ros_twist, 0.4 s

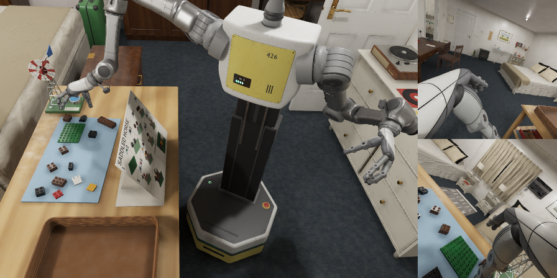R 300 -736 172, 12 -26 -96, 69 -67 27, 104, tips 9 -10 133, 26 112 135, 7 113 135, -11 44 71. L 247 405 359, 50 -63 -59, -81 -59 -6, 104, tips 9 10 133, 25 -112 135, 6 -113 135, -11 -113 131. Camera 1012 177 1066, -65 -24 -72, -41 91 7

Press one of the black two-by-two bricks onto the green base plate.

right_twist: {linear: {x: 0.110, y: 0.022, z: -0.030}, angular: {x: 0.03, y: -0.10, z: 0.03}}
right_gripper: {position: 0.088}
right_thumb: {thumb_x: 0.005, thumb_y: 0.027, thumb_z: 0.001}
right_index: {index_x: 0.000, index_y: -0.024, index_z: 0.001}
right_middle: {middle_x: 0.000, middle_y: -0.024, middle_z: 0.000}
right_ring: {ring_x: 0.000, ring_y: 0.000, ring_z: 0.000}
left_twist: {linear: {x: 0.003, y: -0.001, z: 0.000}, angular: {x: 0.00, y: 0.00, z: -0.01}}
left_gripper: {position: 0.104}
left_thumb: {thumb_x: 0.000, thumb_y: 0.000, thumb_z: 0.000}
left_index: {index_x: 0.000, index_y: 0.000, index_z: 0.000}
left_middle: {middle_x: 0.000, middle_y: 0.000, middle_z: 0.000}
left_ring: {ring_x: 0.000, ring_y: 0.000, ring_z: 0.000}
